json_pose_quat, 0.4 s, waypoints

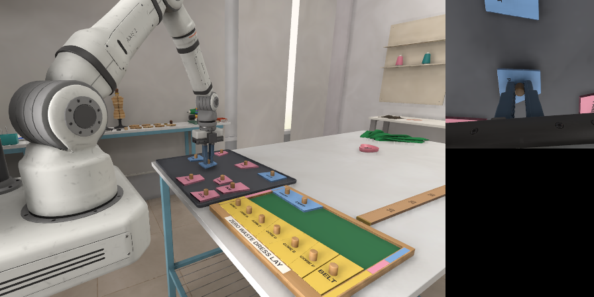R 513 273 35, 1 1 -100, 100 -9 0, 12. Base. Camera 54 -505 318, 54 80 -25, 83 -56 0
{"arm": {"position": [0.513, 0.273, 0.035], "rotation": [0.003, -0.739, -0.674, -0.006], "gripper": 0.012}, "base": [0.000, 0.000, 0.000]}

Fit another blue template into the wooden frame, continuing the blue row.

{"arm": {"position": [0.519, 0.215, 0.072], "rotation": [0.003, -0.739, -0.674, -0.007], "gripper": 0.000}}
